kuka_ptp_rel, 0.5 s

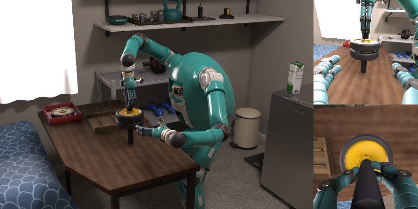R joints 145 16 -112 58 -39 77 148, 500 127 239, -1 2 -100, 0 100 2, 22, tips 0 -20 145, 12 18 146, -12 20 146. L joints 34 53 14 78 -48 94 -166, 477 322 179, 10 -99 -10, -99 -11 1, 109, tips 0 65 146, 12 -62 148, -12 -61 147. Torso joints 424. Base. Camera 1175 1773 893, -43 -84 -35, -89 45 1

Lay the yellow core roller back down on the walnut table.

R: PTP_REL {A1 -1.94, A2 13.08, A3 3.64, A4 16.30, A5 0.58, A6 -16.91, A7 0.43}
R: GRIP(6.9)
L: PTP_REL {A1 2.99, A2 6.60, A3 3.68, A4 -6.02, A5 4.50, A6 6.33, A7 3.47}
L: GRIP(126.1)
L: SET_thumb({thumb_x 0.0, thumb_y 3.3, thumb_z -0.8})
L: SET_index({index_x 0.0, index_y -3.7, index_z -0.4})
L: SET_middle({middle_x 0.0, middle_y -4.0, middle_z -0.4})
